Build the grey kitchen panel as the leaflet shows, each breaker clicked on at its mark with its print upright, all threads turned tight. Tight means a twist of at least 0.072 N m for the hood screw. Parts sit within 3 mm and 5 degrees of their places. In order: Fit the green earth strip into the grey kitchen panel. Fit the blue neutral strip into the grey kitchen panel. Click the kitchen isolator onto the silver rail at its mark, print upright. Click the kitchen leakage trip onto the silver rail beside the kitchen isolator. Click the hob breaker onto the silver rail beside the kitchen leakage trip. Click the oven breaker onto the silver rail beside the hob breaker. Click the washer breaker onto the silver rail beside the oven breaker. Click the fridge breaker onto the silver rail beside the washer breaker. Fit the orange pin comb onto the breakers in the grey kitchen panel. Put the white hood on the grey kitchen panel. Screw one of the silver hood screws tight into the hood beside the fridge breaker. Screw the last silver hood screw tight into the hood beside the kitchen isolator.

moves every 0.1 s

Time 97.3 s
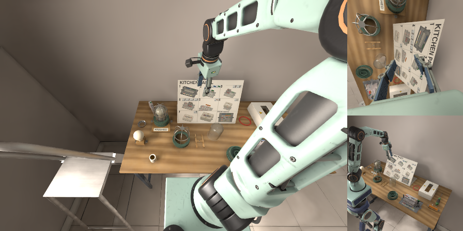C551 R535597376505597524469479593062e547503274 E500550

R441500525497497501500
R441500525497497501500
R441500524497497501500
R440500524497497501503
R439500523497497501500
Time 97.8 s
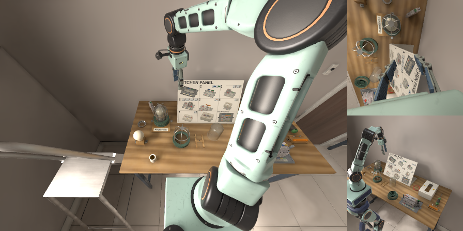C551 R502597388504599516464486592065e548513301 E500550

R440500523497497501500
R440500523497497501500
R439501524497497501500
R440504524497497501500
R442510523497496501500
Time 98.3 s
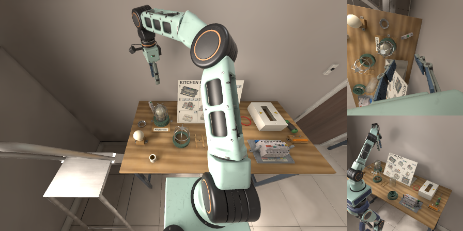C551 R470598401502600509459493591065e527532324 E500550

R451525520497496501500
R460540516497496501500
R476552510497496501500
R491557505497496501500
R499555502498497502500e510518513
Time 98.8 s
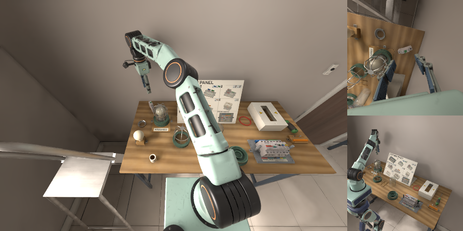C551 R455624406501600501453500588065e508555335 E500550

R500549501498498502500
R500539500499498501500
R500528501
R501515501
R500505500
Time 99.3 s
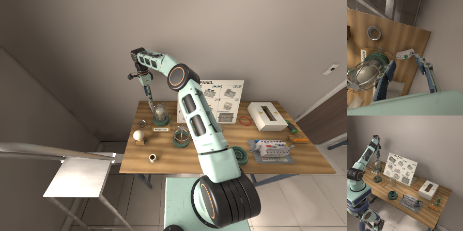C551 R455639406500600500451500587065e511561338 E500550

R500500500
hold
R500501500500499499500
R499505499503499495500
R497510499506500489500
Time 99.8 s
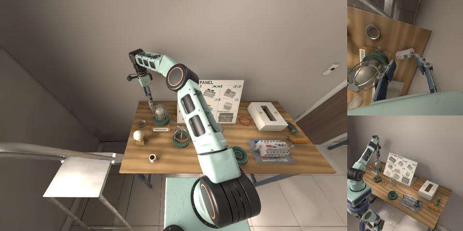C551 R455641406505600503450500587065e509561338 E500550

R497514499509500484500
R498518499510500483497
R501522500508500487497
R503522503505500492500
R505519504
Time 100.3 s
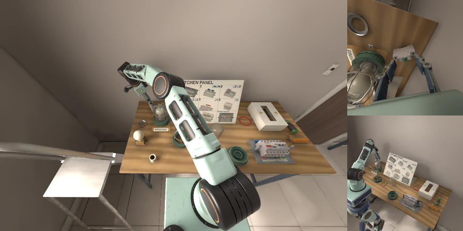C551 R455652406528595516450500587062e497566334 E500550

R504514502
R502507501
R501502500500500500473
R500500500
hold
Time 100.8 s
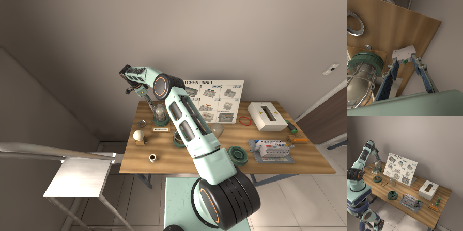C551 R456655407528595516450500587044e497567335 E500550

hold
hold
hold
hold
hold
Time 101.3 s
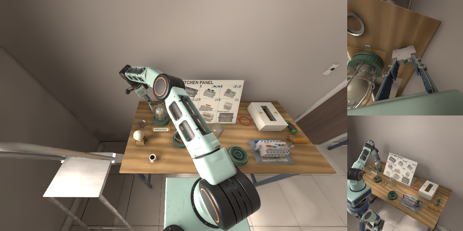C551 R456655407528595516450500587044e497567335 E500550

R501486499
R502470498501501501500
R506454495502502505500e522463497
R509446491503503507500
R512440489503504509500
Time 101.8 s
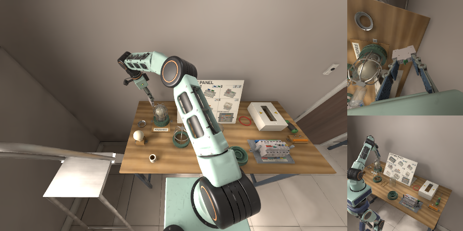C551 R459634404521596519453493588044e506552332 E500550

R511440487503504509500
R514440486503504509500
R517442484503504509500
R524450476502504510500
R532461468502505510500e546455458
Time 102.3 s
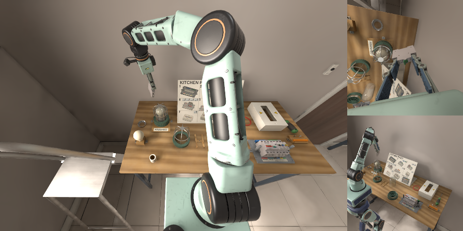C551 R469604394505597524463479591044e526525318 E500550

R539475462502505510500
R542487458502504510500
R539495460501503508500
R534497465500503506500
R527498472500502505500
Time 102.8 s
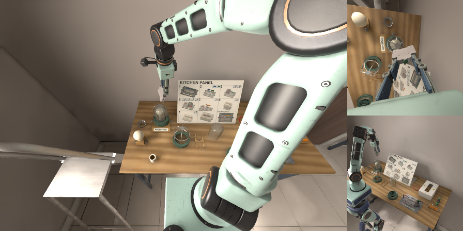C551 R489598374491595529474470592044e542506286 E500550

R520499479500501504500
R511500488500501502500
R504500497
hold
hold
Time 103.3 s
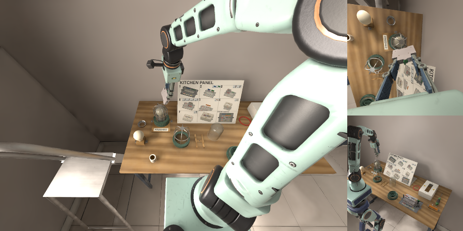C551 R494598370489595529475469592044e540502275 E500550

hold
B499497500
B498493500
B498488500
B497483500
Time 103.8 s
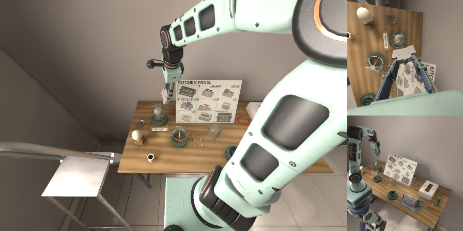C551 R494598370489595529475469592044e540502276 E500550

B496479500
B495475500
B494472500
B493469500
B493467500
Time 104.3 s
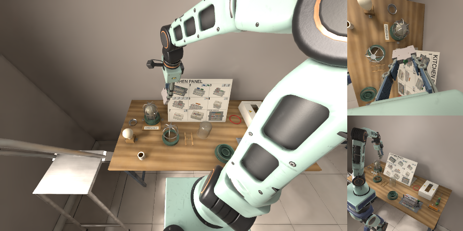C551 R494598370489595529475469592044e539502276 E500550

B493465500
B493463500
B492463500
B492463500
B492464501
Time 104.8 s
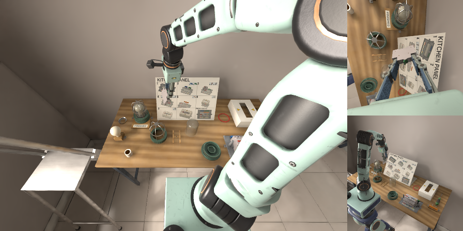C551 R494598370489595529476469592044e538502276 E500550

B493466501
B494469500
B494471500
B495474500
B495478500
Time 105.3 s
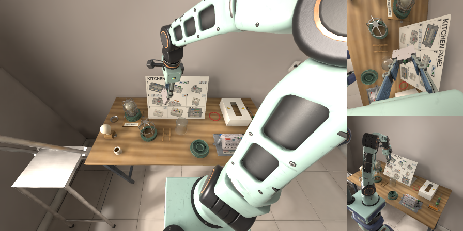C551 R494598370489595529476469592044e539502276 E500550

B496482500
B497487500
B499492500
hold
hold
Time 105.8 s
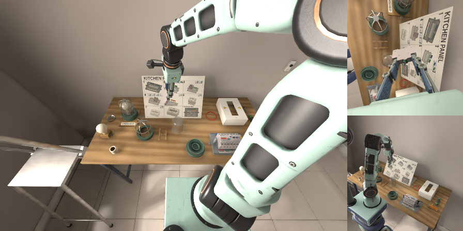C551 R494598370489595529476469592044e540502276 E500550

hold
hold
hold
hold
Re506501503
Re512502506
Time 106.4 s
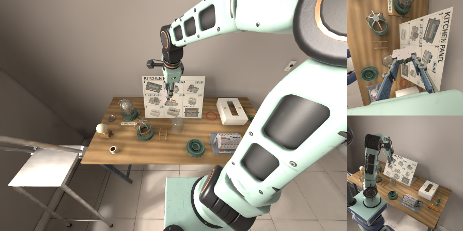C551 R494598370489595529475469592044e541503276 E500550

Re514503507
Re514503507
R508500497499501499500
R521501493498501498500e505499491
R533501489498502498500e504497484
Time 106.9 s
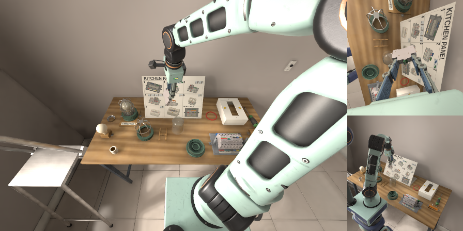C551 R498598368490596528476471592044e547503277 E500550

R542501486497503496500e498495478
R546502484496503495500e498496479
R547502484496504495500e511500484
R549501484496504496500
R553501482495504495500
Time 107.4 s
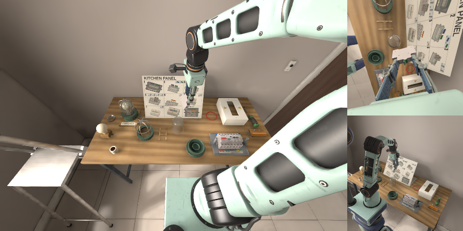C551 R522599361499597523480477595044e552502266 E500550

R556502481495504494500
R558502480496505494500
R559502480496505494500e518504484
R559502480495504494500e512503485
R557502481496504494500e511503486
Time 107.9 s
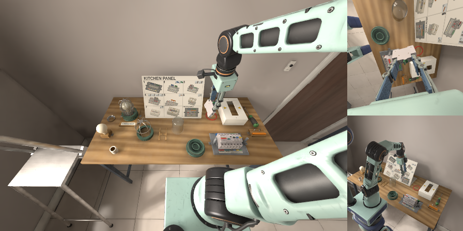C551 R553600351510598515485487598044e564505258 E500550

R558506481496505493500e505502489
R556511481496505493500e496499494
R554519482496504493500e493498500
R552526483496504493500
R549531484496504493500
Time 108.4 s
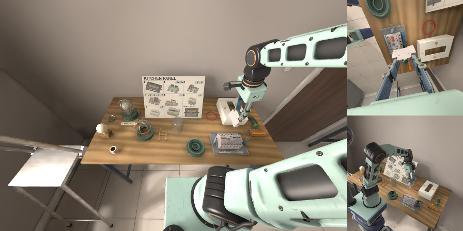C551 R584608341522597506492495600044e565505256 E500550

R545534485497504493500
R538534488498504494500
R532532490498503495500
R521529494499502496500
R509526498500502498500
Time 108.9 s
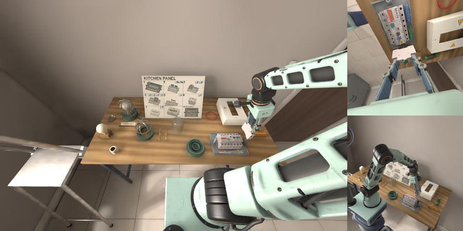C551 R602625335531595500498501600044e573509263 E500550

R502517499
hold
hold
hold
hold
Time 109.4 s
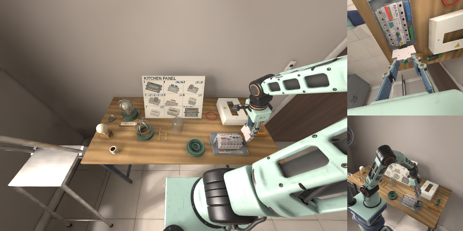C551 R603631334532595500499500600044e575510265 E500550

R499512498e508504503
R499523496e514508507
R499527497501500500500e514509510
R498525499e514510511
R498522500
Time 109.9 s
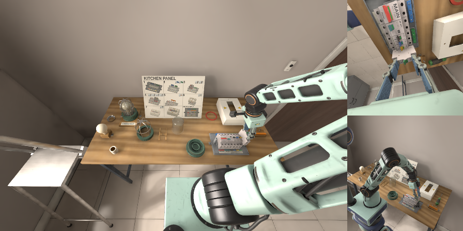C551 R603641333532595500500500600044e582514269 E500550

R498520501
R498516501
R499514500
R499513499
R499512500
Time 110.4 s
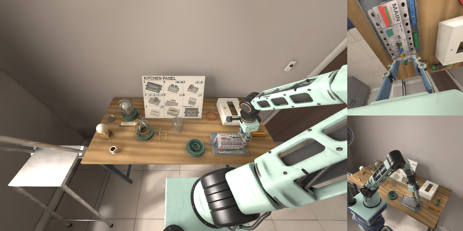C551 R603650333533595500499500600044e586518275 E500550

R499510500
R499508502
R499510501
R499512501
R499513501
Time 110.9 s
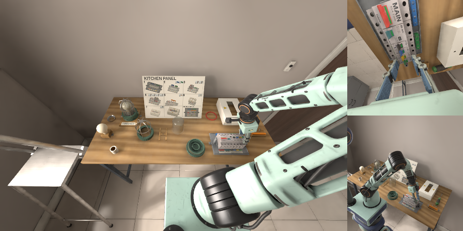C551 R603652333533594499499501600044e588520277 E500550

R500512502
R500508502
R499505502
R499501502
R499498502
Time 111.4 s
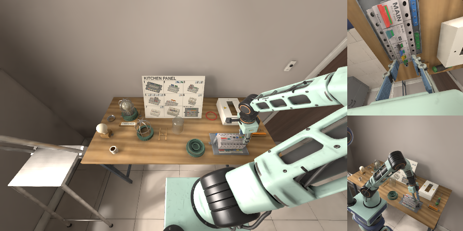C551 R603652333532595500499501600044e587519276 E500550

R499497502
Re502500498
hold
hold
hold
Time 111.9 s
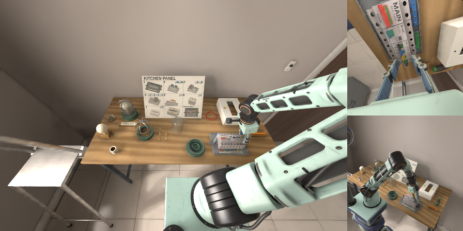C551 R602652332532595500499500600044e588519275 E500550

R500498502
R500500501500500500512
hold
hold
hold
hold
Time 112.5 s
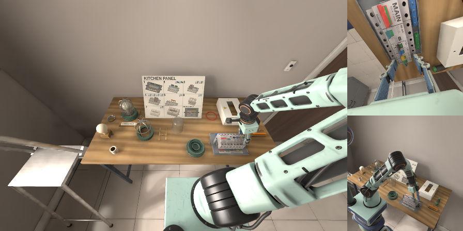C551 R603652333532595500499500600056e588519275 E500550

hold
R500487500
R502474500501502501507
R510472504508510506500
R520477510515518511515e501496466
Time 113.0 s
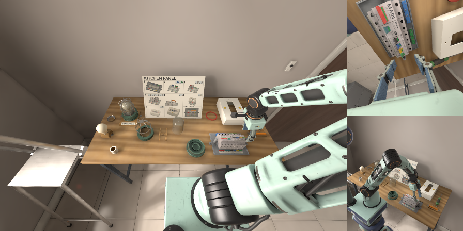C551 R606642334527596505510492599065e583515269 E500550

R530484515518526513500e514506469
R534491517517531513512
R537497519513533510500
R539499519509535506514
R538503519506536505500
